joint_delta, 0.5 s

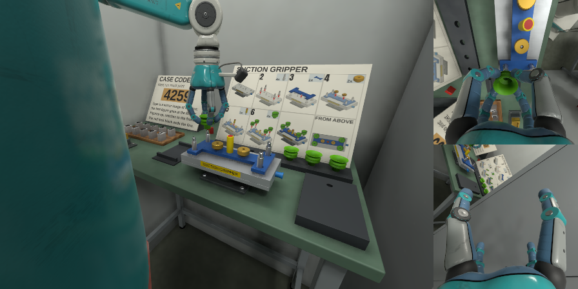R joints 19 36 20 121 101 -78 48, 419 -252 300, 39 91 -17, 91 -36 20, 126, tips 0 -73 123, 72 0 123, 0 72 123, -72 0 123. L joints 47 105 -56 121 -81 74 -77, 330 468 135, -1 0 -100, -29 -96 0, 31, tips 0 21 122, 21 0 122, 0 -23 123, -23 0 123. Torso joints 504. Base. Head 59 23. Camera 124 79 253, 47 79 -40, 86 -52 0

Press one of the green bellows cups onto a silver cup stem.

L492493495500489491504486t500485493i479498489m499526486r524498487 B500500500
